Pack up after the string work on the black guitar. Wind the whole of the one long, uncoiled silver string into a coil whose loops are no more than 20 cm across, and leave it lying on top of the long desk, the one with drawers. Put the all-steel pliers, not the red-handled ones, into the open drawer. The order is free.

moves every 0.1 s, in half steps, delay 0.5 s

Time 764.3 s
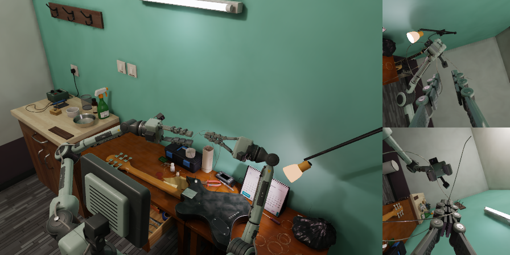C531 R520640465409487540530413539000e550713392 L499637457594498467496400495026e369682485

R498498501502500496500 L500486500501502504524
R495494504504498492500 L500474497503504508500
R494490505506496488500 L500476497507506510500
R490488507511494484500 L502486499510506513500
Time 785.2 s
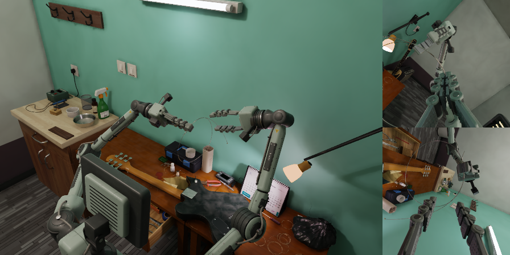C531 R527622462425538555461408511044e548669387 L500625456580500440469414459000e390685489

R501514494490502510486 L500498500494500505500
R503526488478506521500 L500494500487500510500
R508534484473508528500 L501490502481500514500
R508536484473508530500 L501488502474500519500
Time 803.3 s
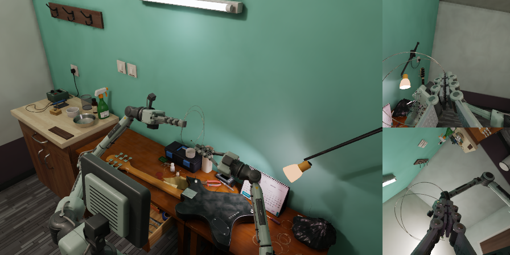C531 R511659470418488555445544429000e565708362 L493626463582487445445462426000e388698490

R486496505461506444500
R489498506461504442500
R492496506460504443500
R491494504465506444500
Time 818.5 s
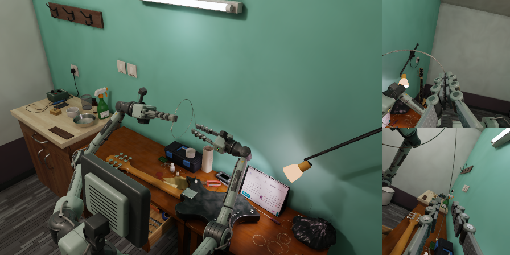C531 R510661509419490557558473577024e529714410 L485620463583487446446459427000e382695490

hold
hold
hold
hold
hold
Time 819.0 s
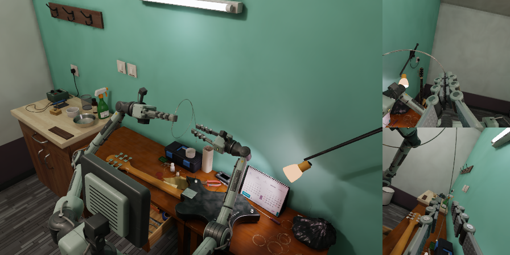C531 R510661509419490557558473577010e529714410 L485620463583487446446459427000e382695490

hold
R501504494491500504500 L503502500
R502508486478502511500
R504512479464502519500e506530488 L506504501503502500500
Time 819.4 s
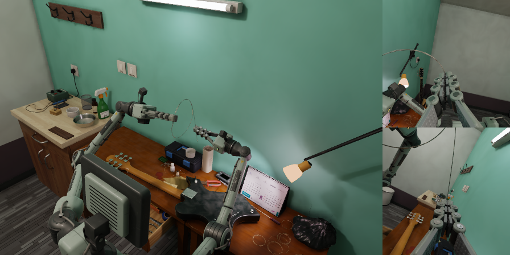C531 R510661509419490557558473577000e529714410 L485620463583487446446459427000e382695490

R506516471455500526500 L507506500
R505516464446498531500 L510506500
R506516458438496534500 L510506500503500500500
R504512455435496536500 L511508502
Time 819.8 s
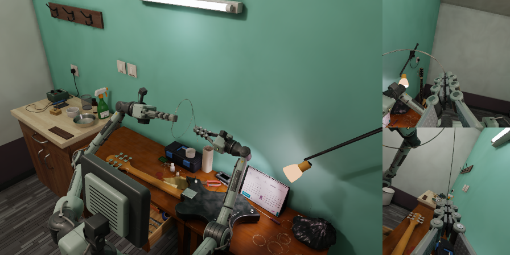C531 R511661508419491558558478578000e530716409 L485620463583487446446459427000e382695490

R504510455435494536500 L511508502501500502500
R502504453436492538500e517506482 L511508502501500502500
R503498450436492538500e514504485 L510506500503502500500
R500494450436490538500 L510508500503502500500
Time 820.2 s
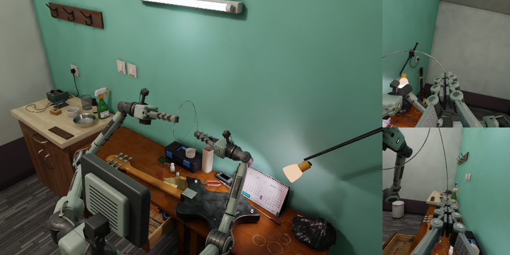C531 R512664501421496561559520578000e534722404 L487621463582488444445460427000e384695490

R499490448437490540500 L510508500503500500500
R499484448438490541500 L511508502503500500500
R500480450441490542500 L510506500
R500480457448490537500 L508506501501500502500
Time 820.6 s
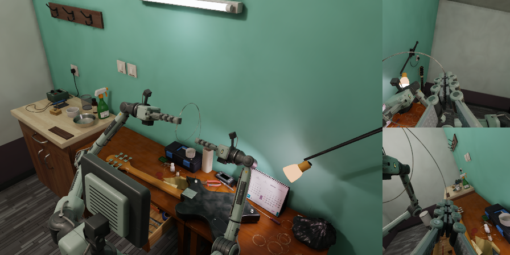C531 R512666491418503558543569558000e538724400 L489623463582490444445461426000e386695490

R502482466455490534500 L506504501
R500488480468488537500e490518503 L504502499
R501494494474488542500
R498494501464494542500
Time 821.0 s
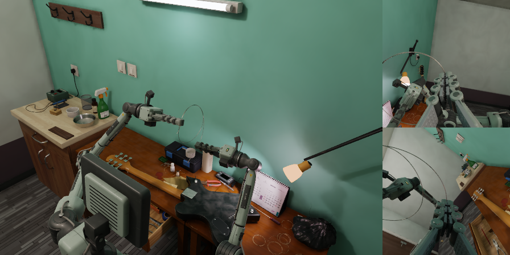C531 R512663480414503551515597520000e542725396 L492625463582491443444462426000e388696490

R499490498450500537500
R499488496445502536500
R500492497442502536500e512514479
R500492497442500536500e513508480
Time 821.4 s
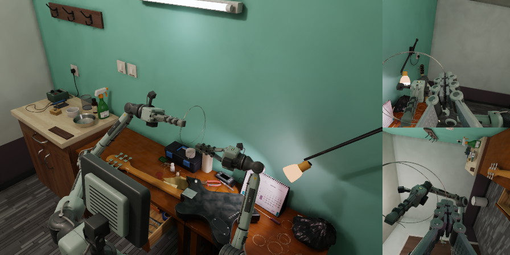C531 R512660474411492544487599490000e541728395 L493625463582492443445462426000e388695490

R500490497442500536500e518502477
R499490496442502536500e521500474
R500492497444504535500
R497494500447506522500
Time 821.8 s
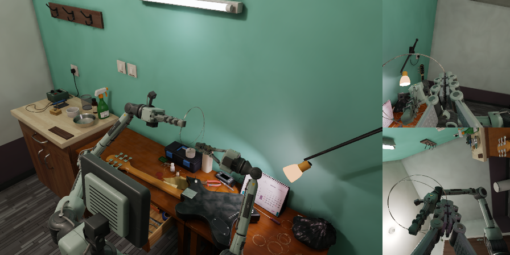C531 R512658473414484549460580456000e543732391 L493626463582492443445462426000e388696490

R496492501450506503500
R491492502455508476500
R488496504459510456500
R488496504462512446500 L498500501
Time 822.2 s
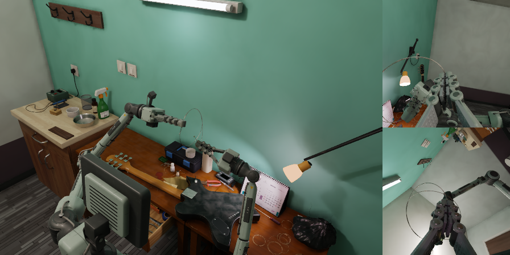C531 R512656473420484557442540429000e547732386 L493626463582492443445462426000e388696490

R491496504461512444500
R491494504461512444500e477364530
R491494504465510446500
R491498502484510452500
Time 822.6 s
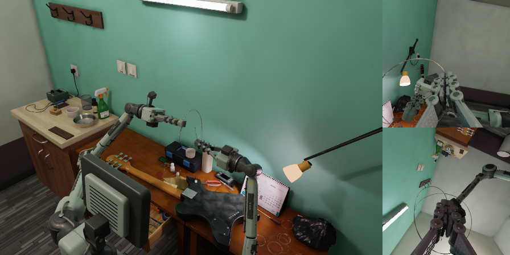C531 R511655473424511564438517423000e556712383 L493626463582492443445462426000e388696490

R493500500509510458500
R493504500535508464500
R493506500554504469500
R494508499561502472500
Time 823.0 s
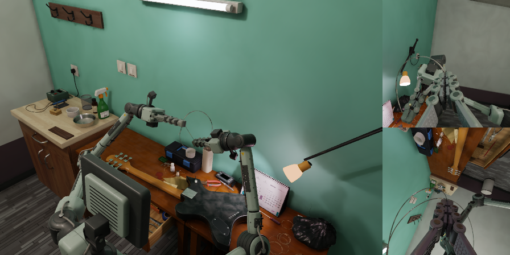C531 R508654474443557559439520423000e552683388 L493625463582492443445462426000e388696490

R494506499562500473500
R492504499562500473500
R493504498561500472500
R493504498560502477500
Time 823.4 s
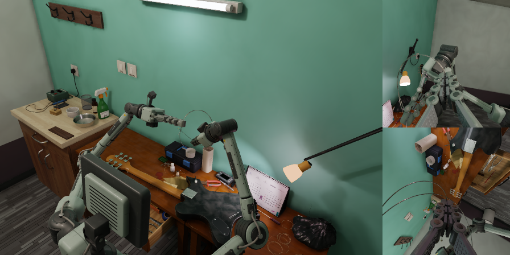C531 R507654474467563571444547432000e555683383 L493626463582492443445462426000e388696490

R494504499562502486500
R496506501563500498500
R498506504564498509500
R498506504566498515500
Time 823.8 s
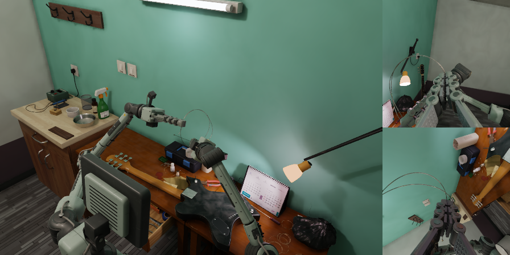C531 R505655474479529593458584465000e562699373 L493626463582492443445462426000e388696490

R498508504566498515500e377690532
R501508502557500512500e358666537
R507508502543502510500e374614529
R505504504523502508500e423558518
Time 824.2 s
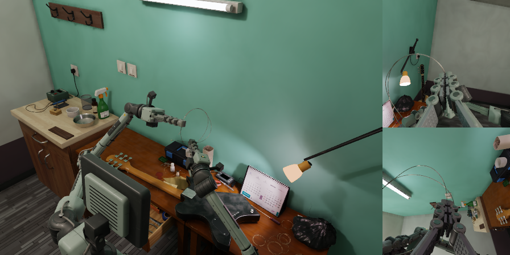C531 R504656474481478596463592514000e559726369 L493626463582492443445462426000e388696490

hold
hold
R501502502500500503500
hold
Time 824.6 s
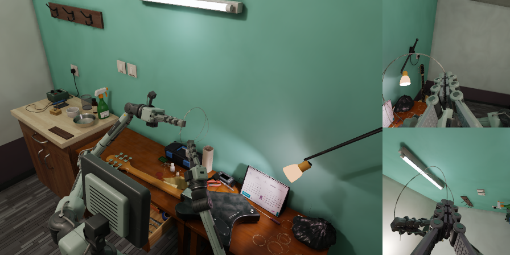C531 R504657474483442580456577546000e534759374 L493626463582492443445462426000e388696490

R500500500500500500500
hold
hold
hold
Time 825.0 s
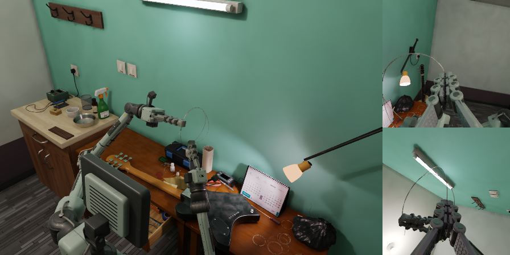C531 R504657474485437576455573552000e530761376 L493626463582492443445462426000e388696490

hold
hold
hold
hold
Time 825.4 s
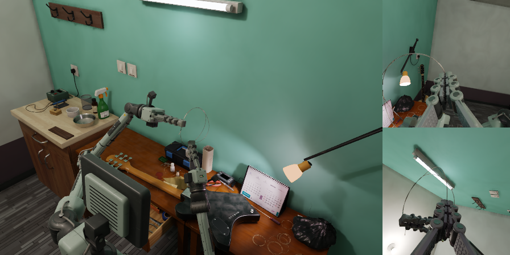C531 R504657474485437576455573552000e530761376 L493626463582492443445462426000e388696490

hold
hold
hold
hold
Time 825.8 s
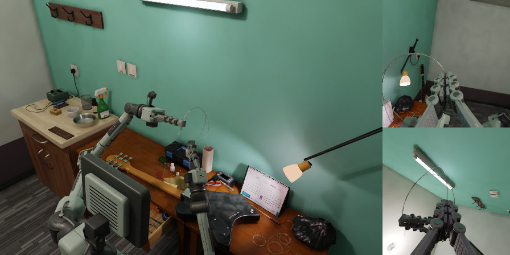C531 R504657474485437576455573552000e530761376 L493626463582492443445462426000e388696490

hold
R501502502500500500514
hold
R500500500
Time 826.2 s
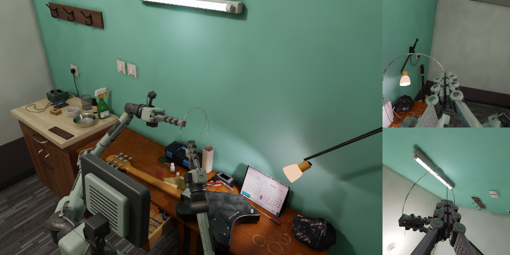C531 R504657474485437576455573552000e530761376 L493626463582492443445462426000e388696490

hold
hold
hold
hold
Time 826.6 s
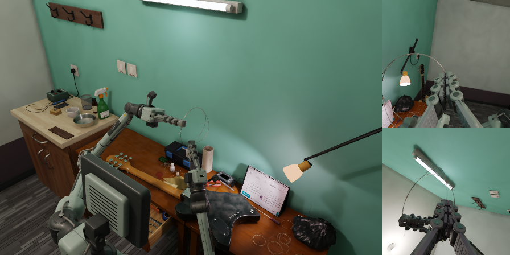C531 R504657474485437576455573552000e530761375 L493626463582492443445462426000e388696490

hold
R500502500 L501498502
R501506494 L499494508
R502508489 L498488514
